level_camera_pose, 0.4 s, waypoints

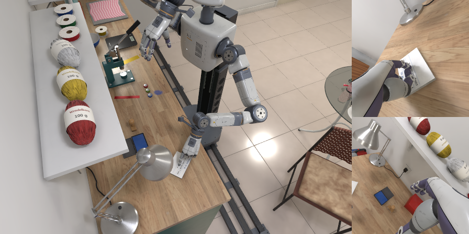R -70 621 780, -1 100 -2, -72 -2 -69, 96, tips 15 -12 123, 21 106 124, 4 106 125, -13 107 122, -28 104 102. L 58 1122 552, -3 100 -5, 44 6 90, 0, tips 32 -78 94, 28 -110 122, 6 -40 64, -10 -38 59, -22 -37 54. Base. Camera 1135, 0 81 58, 100 0 0
R482655445499600498428498431096t500500500i500500500m500500500r500500500l500500500 L515781388497600495544506590000t500500500i500500500m500500500r500500500l500500500 B500500500

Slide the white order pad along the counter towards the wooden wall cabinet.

R482655445499600499428498431096 L523781368499600495525506597000t501500500i499501500l500500501
